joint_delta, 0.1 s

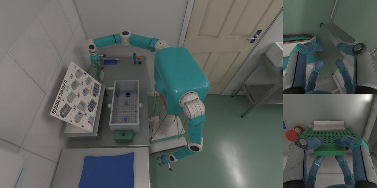R joints 76 58 -66 54 91 -90 -22, 584 -441 960, 1 2 -100, 84 55 2, 36, tips 0 -25 123, 24 0 123, 0 25 123, -24 0 123. L joints -12 24 -33 46 -36 6 -53, 176 371 413, 45 -15 -88, 57 80 16, 40, tips 0 27 123, 26 0 123, 0 -26 123, -26 0 123. Torso joints 442. Base. Camera 394 634 1883, -12 -58 -81, -98 21 -1

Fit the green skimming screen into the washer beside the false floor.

R505494497490497494497490t500505500i496500500m500495500r505500500 L500500500500500500500499t500500499i500500500m500500500r500500500 B500500500
